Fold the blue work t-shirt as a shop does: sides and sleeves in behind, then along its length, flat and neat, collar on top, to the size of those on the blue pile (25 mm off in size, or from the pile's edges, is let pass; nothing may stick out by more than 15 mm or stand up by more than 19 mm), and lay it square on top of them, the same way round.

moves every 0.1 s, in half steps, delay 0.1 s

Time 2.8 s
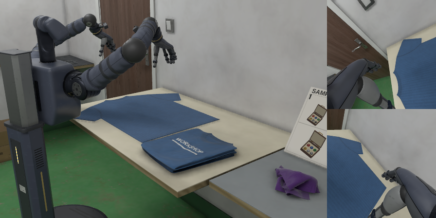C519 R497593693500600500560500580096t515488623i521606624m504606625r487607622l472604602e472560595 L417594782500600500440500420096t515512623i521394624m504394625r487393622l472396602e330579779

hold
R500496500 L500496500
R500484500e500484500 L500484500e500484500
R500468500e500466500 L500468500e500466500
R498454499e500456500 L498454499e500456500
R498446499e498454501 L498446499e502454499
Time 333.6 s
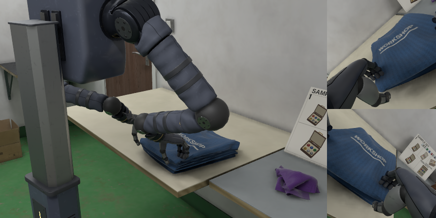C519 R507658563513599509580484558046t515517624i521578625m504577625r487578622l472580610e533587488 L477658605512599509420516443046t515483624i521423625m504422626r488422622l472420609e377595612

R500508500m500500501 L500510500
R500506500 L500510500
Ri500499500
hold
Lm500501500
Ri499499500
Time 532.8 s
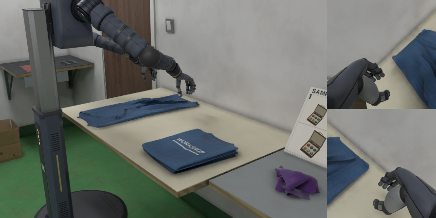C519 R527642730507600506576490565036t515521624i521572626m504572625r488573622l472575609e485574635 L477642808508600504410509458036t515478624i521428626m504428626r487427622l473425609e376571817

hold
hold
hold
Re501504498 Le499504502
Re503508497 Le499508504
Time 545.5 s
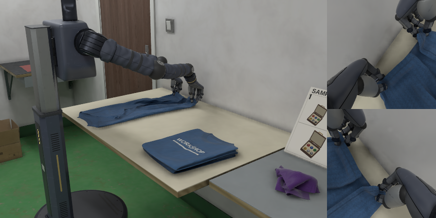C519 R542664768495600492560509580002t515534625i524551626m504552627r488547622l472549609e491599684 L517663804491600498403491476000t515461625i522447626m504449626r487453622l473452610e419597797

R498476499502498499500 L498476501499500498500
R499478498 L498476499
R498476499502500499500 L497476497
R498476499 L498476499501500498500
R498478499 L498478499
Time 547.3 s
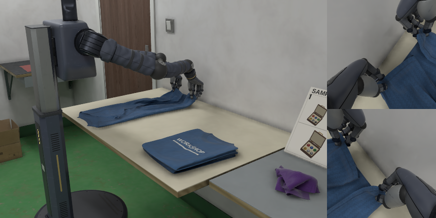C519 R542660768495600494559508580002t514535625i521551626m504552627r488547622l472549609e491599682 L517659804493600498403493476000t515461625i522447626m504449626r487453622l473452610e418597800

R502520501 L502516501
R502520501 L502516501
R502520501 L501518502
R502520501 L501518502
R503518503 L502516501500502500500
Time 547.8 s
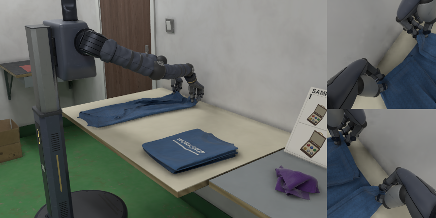C519 R543666769495600494559508580002t514535625i521551626m504552627r488547622l472549609e489600686 L517664805492600498403491476000t515461625i522447626m504449626r487453622l473452610e420598796

R502518501 L502514501
L500510500
R500504500
hold
hold
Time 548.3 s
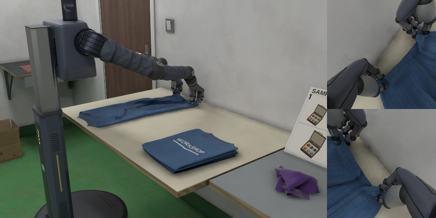C519 R543669769495600494559508580002t514535625i521551626m504552627r488547622l472549609e488601687 L518667805492600498403491477000t515461625i522447626m504449626r487453622l473452610e421598795

hold
R502500499t503520493i499491496m501495496r499503500l500502501
R502500501t502506497i500504500m500506499r499514502l498511501
Rt501491499i500517500m500515499r499522500l499523501
Rt500485500i500518500m500520501r500522500l500520500
Rt500482500i499517499m500515499r501515499l501512499
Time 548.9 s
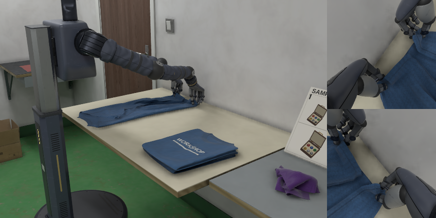C519 R543669769495600494559508580012t515533624i521560626m504561626r487563623l470564611e488600688 L518667805492600498403491477000t515461625i522447626m504449626r487453622l473452610e421598795

Rt500491500i500509499r501507499l502506499
R500498500501502498500i500503499l501504499
R500494500t500501500
R499492498503502497500
R498488499505504496500
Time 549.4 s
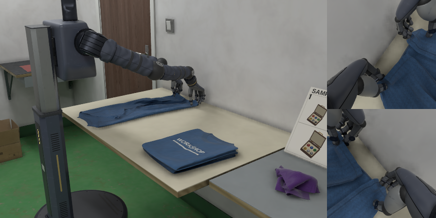C519 R544668769496600495560506580037t515521624i521573625m504573625r488573621l472575609e489601686 L518667805492600498403491477000t515461625i522447626m504449626r487453622l473452610e421598795

R498488499503504497500
R499484498503504497500
R498482499505504496500
R497482497
R497488497501500498500
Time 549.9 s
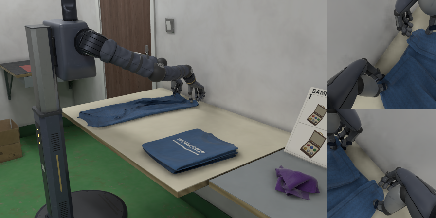C519 R543664769500600499563501577036t515521624i521573625m504573625r488573621l472575609e491602680 L518667805492600498403491477000t515461625i522447626m504449626r487453622l473452610e421598795

hold
hold
R501500502
hold
Rt500497500i500503500m500503500r500503500l500503500
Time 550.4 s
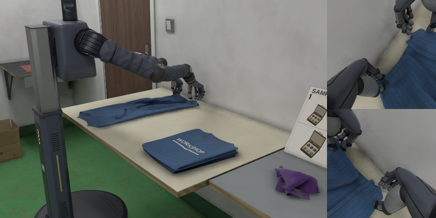C519 R543663769501600499563500578036t515521624i521573625m504573625r488573621l472575609e491602680 L518667805492600498403491477000t515461625i522447626m504449626r487453622l473452610e421598795

R501500502
R502502506499500502500
R500504508
R501506510499500502500
R500508508497500503500
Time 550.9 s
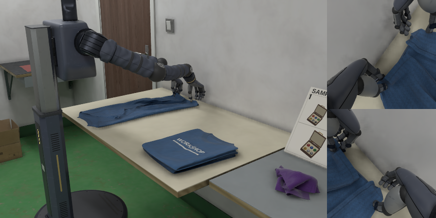C519 R543664770499600499563502578042t515519624i521575625m504576625r488576621l472578609e490601683 L518667805492600498403491477000t515461625i522447626m504449626r487453622l473452610e421598795

R500508506497500503500
R500510506497500503500
R502510506
R499512504498498501500
R499514502497498503500
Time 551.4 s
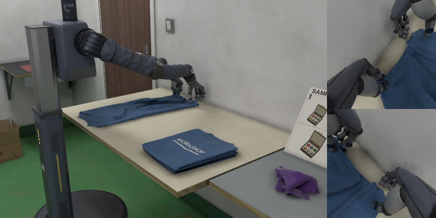C519 R543666772497600496563505578042t515519624i521575625m504576625r488576621l472578609e488600689 L518667805492600498403491477000t515461625i522447626m504449626r487453622l473452610e421598795

R500512500
R500510500498500501500
hold
hold
hold
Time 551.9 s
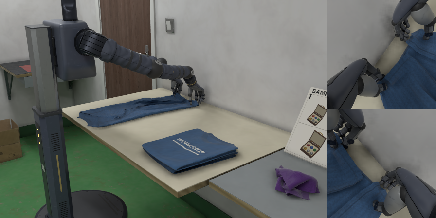C519 R543669772495600494562507578042t515519624i521575625m504576625r488576621l472578609e487600692 L518667805492600498403491477000t515461625i522447626m504449626r487453622l473452610e421598795

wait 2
R500502500
R498504501
R498504501
hold
R500502500
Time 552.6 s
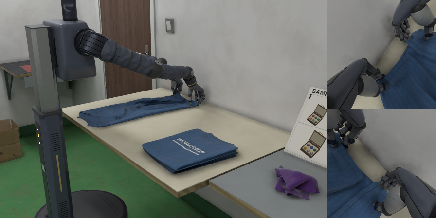C519 R543670772495600494562508578042t515519624i521575625m504576625r488576621l472578609e486600692 L518667805492600498403491477000t515461625i522447626m504449626r487453622l473452610e421598795

hold
R499502498
R499504498
hold
hold
Ri500500501
hold
Rt500499501
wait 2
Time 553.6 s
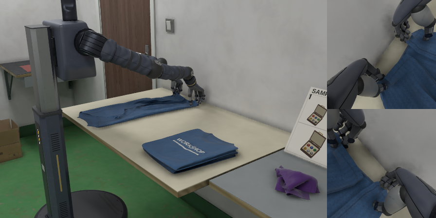C519 R543670772496600495562507578042t515518624i521575626m504576625r488576621l472578609e486600692 L518667805492600498403492477000t515461625i522447626m504449626r487453622l473452610e421598795

hold
Ri500501500
hold
Rt500500499
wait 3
Rt500501500
Ri500501499
hold
hold
Ri500501500
Rt500500501
Rm500499501
Ri500500501
hold
hold
Rt500499499
hold
Ri500499500
R498504499499500502500t500505500i500494500m500494500r500495500l500495500
R497504497497500503500t500504501
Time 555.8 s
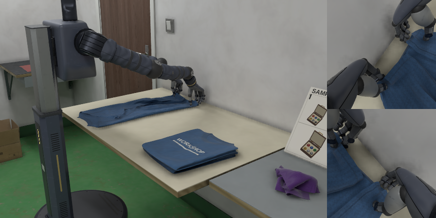C519 R543670772496600495562507578042t515518624i521576626m504575626r488576621l472578609e486600692 L518667805492600498403492477000t515461625i522447626m504449626r487453622l473452610e421598795

R496504495497500503500t500504501m500494500l500495500
R496504493497500503500t500504500i500494500m500494500r500495500l500495500
R495504491495500504500t500506500i500494500m500494500l500495500
R496504493t500506500i500494500m500494500r500495500l500495500
R496506493497500503500t500505500i500494500m500494500r500495500l501495500
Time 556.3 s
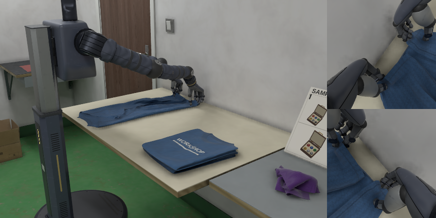C519 R542670771493599492562511578025t515525625i521567626m504565626r488568621l472569609e487600692 L518667805492600498403491477000t515461625i522447626m504449626r487453622l473452610e421598795

R494506493495500504500t500506500i500494500m500494500l501495500
R494506493t500506500i500494500m500494500r500496500l500495500
R496506493497500503500t500506500i500494500m500494500r500495500l500495500
R496506493495500504500t500506500i500494500m500494500l500495500
R496506493495500504500t500507499i500494500m500493499r500495500l500495500
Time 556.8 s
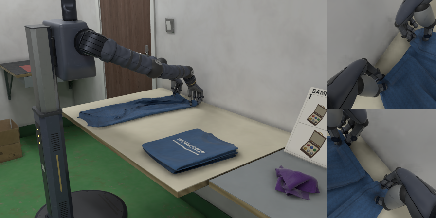C519 R541670769491599489562514577010t515532625i521558626m504556626r488561621l472561609e487599692 L518667805492600498403492477000t515461625i522447626m504449626r487453622l473452610e421598795

R496506493t500508499i500494500m500493499r500495500l500495500
R495506491497500503500t500507499i500493499m500493499r500495500l500495500
Rt500504499i500492499m500493499r500495500l500495500
R498508494496500501500t500509498i500495498m501496498r500492500l500493500
Rt501517495i499491497m501495497r500492500
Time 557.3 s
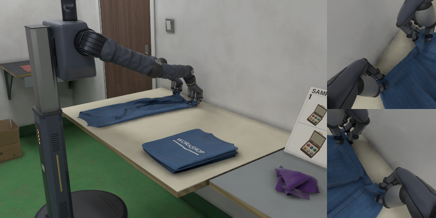C519 R540670768489599487561517577005t515531626i522553626m503551627r487554622l472554609e487599692 L518667805492600498403492477000t515461625i522447626m504449626r487453622l473452610e421598795

R499506496t502526492i499489496m501493496
Rt502528490i499489495
hold
Rm501491496
R499508498
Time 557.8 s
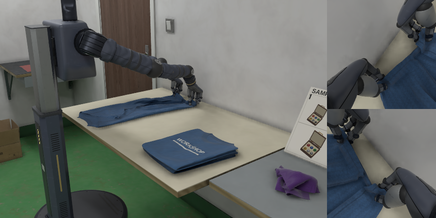C519 R540670768489598486561518577004t515533626i523552626m504552627r487548622l472549609e487599692 L518667805492600498403492477000t515461625i522447626m504449626r487453622l473452610e421598795

Ri497487495
hold
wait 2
R499496496502500499500t502527491 L498492501
R497486497 L498482501
R497478497503498497500 L496478501
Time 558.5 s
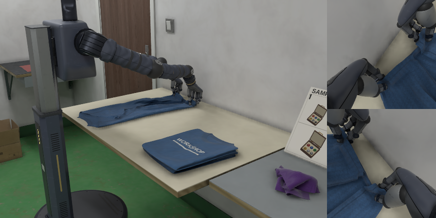C519 R540669768489599487561517577004t515533626i523552626m504552627r487548622l472549609e488600690 L517665805492600498403491477000t515461625i522447626m504449626r487453622l473452610e420598796

R497474497 L496478499
R496474495503500497500 L494478500
R498472499 L494478500500498500500
R497476497504500499500 L496480499
R498474499503498497500 L496480501e492488517
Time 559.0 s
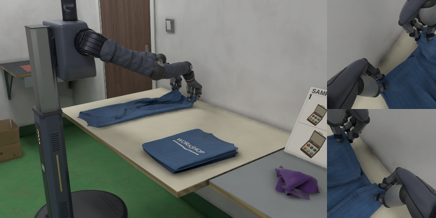C519 R539661767492599490561513578004t515534626i523552626m504552627r487548622l472549609e491600683 L516659805492600498403492476000t515461625i522447626m504449626r487453622l473452610e417597800

R497474497503498497500 L496478501
R498474499 L496478499
R497474497502500499500 L494480500
R497474497503500497500 L496478499501500498500
R498476499503498497500 L496478501
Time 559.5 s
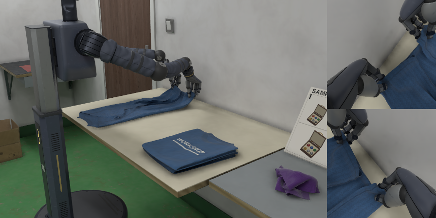C519 R538654767494600493561509579004t515534626i523552626m504552627r487548622l472549609e493600678 L515653805493600498403493476000t515461625i522447626m504449626r487453622l473452610e415594804

R497478497503498497500 L496480501
R498484499 L498488501
hold
hold
hold
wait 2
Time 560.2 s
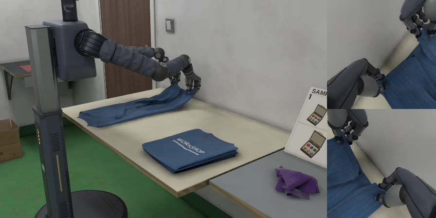C519 R538651767496600494560507579004t515534626i523553626m504552627r487548622l472549609e494599676 L515651805493600498403493476000t515461625i522447626m504449626r487453622l473452610e414594805

R495484497 L493484496
R488470495502500499500 L486470495499500498500
R486464494503500497500 L484466496501500496500
R483466492503498497500 L484468494501500496500
R485468492 L483470492501500498500
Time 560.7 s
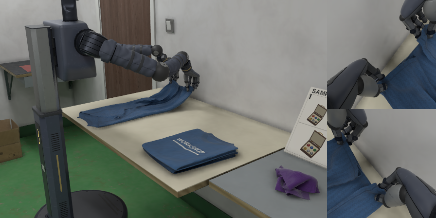C519 R535644765498600496560504580004t515534626i523553626m504552627r487548622l472549609e495599672 L512644803496600499403496476000t515461625i522447626m504449626r487453622l473452610e410592810

R485470492504500499500e509490479 L485472492501500498500
R485470492 L484472494501500496500
R481472493504498499500 L481472493
R481474491 L481476491499500498500
R481476491501500498500 L481476491501502498500
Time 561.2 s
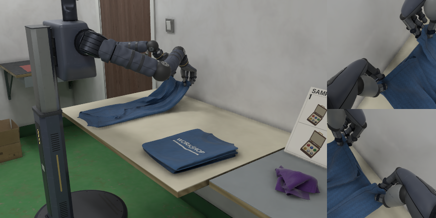C519 R530636763499600499559501580004t515534626i523553626m504552627r487548622l472549609e497597666 L507636801499600500403499476000t515461625i522447626m504449626r487453622l473452610e405591814

R481476491503500497500 L481478491501502498500
R480478489503500497500 L481478491501500496500
R480480489503500497500 L478480489
R478480489501500498500 L478480487503500497500
R476480488501500498500 L478480487503500497500e483490515
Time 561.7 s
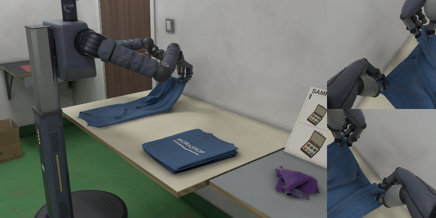C519 R525630760502600502560497580004t515534626i523553626m504552627r487548622l472549609e497597661 L502630798502600502403503477000t515461625i522447626m504449626r487453622l473452610e400591817

R478480487503500495500 L476482488503500497500
R477482485503500495500 L476482488503500497500
R475482486 L475484486501500498500
R475486486501500498500 L474484487501500498500
R474486487503500495500 L474486487503500495500
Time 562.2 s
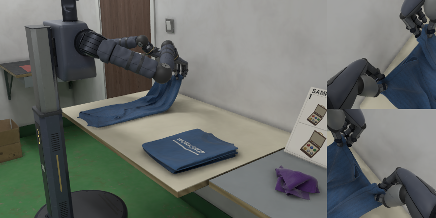C519 R519626757506600504560493580004t515534626i523553626m504553628r487548622l472549609e497597656 L495626795506600504403506477000t515461625i522447626m504449626r487453622l473452610e396589821

R474488487503500497500 L474488487503500495500
R475488486501500498500 L475488486
R485492490 L485492492
R495498497 L495498497
L500500500500500500500
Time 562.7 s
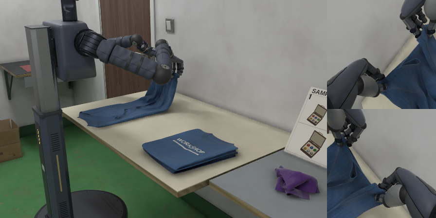C519 R514623754508600506559491580004t515534626i523553626m504553628r487548622l472549609e497598653 L490623792508600505403509477000t515461625i522447626m504449626r487453622l473452610e392590822

hold
hold
B495500500
B484500500
B469500500
